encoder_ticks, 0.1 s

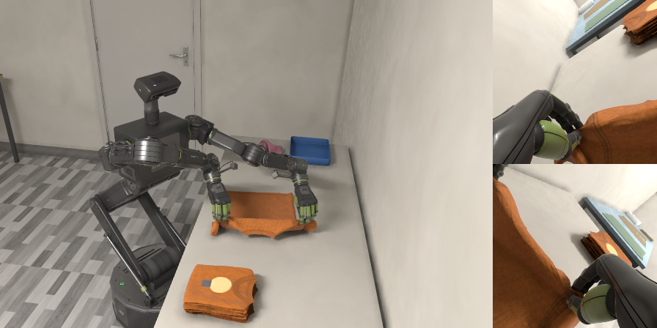R joints 117 9 -117 109 70 -85 124, 482 -28 864, 13 -6 -99, 91 -40 14, 0, tips 16 45 122, 16 59 126, 4 55 125, -12 52 122, -27 53 109. L joints 71 22 -42 51 68 -60 -24, 717 168 862, 19 -14 -97, -78 58 -24, 0, tips 13 -46 121, 21 -58 125, 4 -56 125, -13 -51 122, -27 -53 109. Torso joints 279. Base. Camera 1406 -1020 1827, -56 68 -47, 76 65 4
3379,2151,722,3283,2841,1082,3459,0,16,45,122,16,59,126,4,55,125,-12,52,122,-27,53,109,2857,2299,1573,2632,2824,1363,1778,0,13,-46,121,21,-58,125,4,-56,125,-13,-51,122,-27,-53,109,279,0,0,2048

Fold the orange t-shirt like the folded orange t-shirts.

3351,2147,713,3282,2811,1078,3481,0,20,73,106,20,38,117,5,47,121,-12,52,122,-27,53,109,2838,2297,1572,2633,2816,1387,1776,0,20,-71,107,20,-37,116,5,-47,120,-13,-52,122,-27,-53,109,278,0,0,2048
